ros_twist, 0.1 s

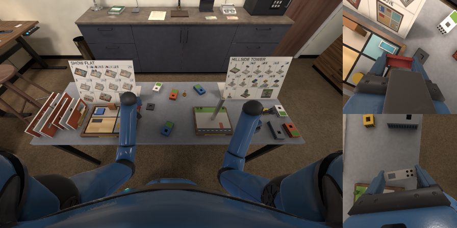R 451 -461 109, 12 -47 -87, -97 -24 0, 79. L 605 240 101, 51 17 -84, 32 -95 1, 67. Base. Head 0 56. Camera 102 0 740, 56 0 -83, 0 -100 0

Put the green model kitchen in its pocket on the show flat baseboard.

right_twist: {linear: {x: 0.000, y: 0.000, z: 0.000}, angular: {x: 0.00, y: 0.00, z: 0.00}}
right_gripper: {position: 0.070}
left_twist: {linear: {x: -0.060, y: 0.233, z: -0.006}, angular: {x: -0.01, y: 0.00, z: -0.29}}
left_gripper: {position: 0.057}
cmd_vel: {linear: {x: 0.000, y: 0.000}, angular: {z: 0.00}}
head: {pan: 0.00, tilt: 0.00}
